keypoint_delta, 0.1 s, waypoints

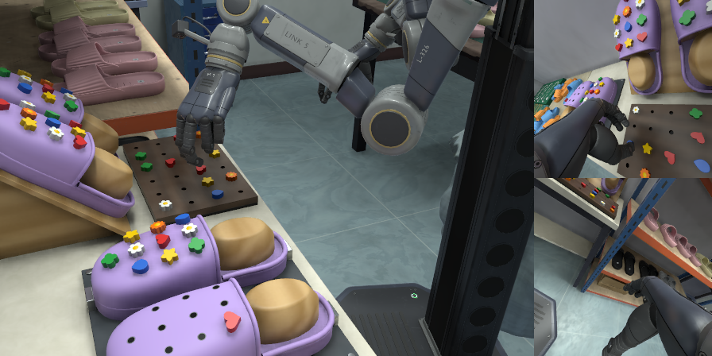R 201 511 1246, 0 100 0, -100 0 -9, 96, tips 15 -12 123, 21 106 124, 4 106 125, -13 107 122, -28 104 102. L -104 428 803, 1 100 4, 46 -4 88, 27, tips 15 -26 125, 24 -67 126, 6 -67 125, -10 -40 66, -21 -39 59. Base. Camera 523, 0 51 86, 100 -1 0

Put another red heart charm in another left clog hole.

R499500499502499501502500501 L485524557499501494499500504t500500500i500501500m500500500l499500499 B500500500
